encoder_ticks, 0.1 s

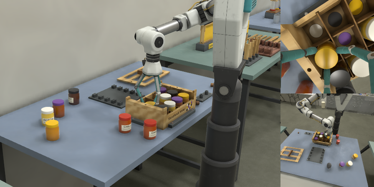R joints 53 55 -80 115 -118 80 43, 356 -180 77, -1 1 -100, -95 -30 0, 50, tips 0 -33 199, 26 14 199, -28 15 200. Torso joints 481. Base. Camera -217 1395 800, 34 -86 -37, -92 -38 3
2649,2675,1134,3359,706,2959,2542,50,0,-33,199,26,14,199,-28,15,200,481,0,0,2048

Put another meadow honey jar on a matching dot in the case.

2663,2683,1145,3376,723,2978,2544,53,0,-33,199,28,15,199,-30,16,199,481,0,0,2048
